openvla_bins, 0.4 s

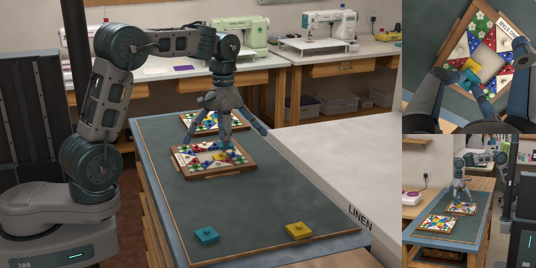R 66 12 1171, 4 92 39, -12 -38 92, 21, tips 0 -21 158, 107 0 150, 0 20 158, -114 0 146. Base. Camera 547, -4 -92 -39

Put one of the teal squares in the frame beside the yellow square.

108 125 150 128 105 120 10 128 128 128 128 128 128 128 128 128 128 128 128 128 128 128
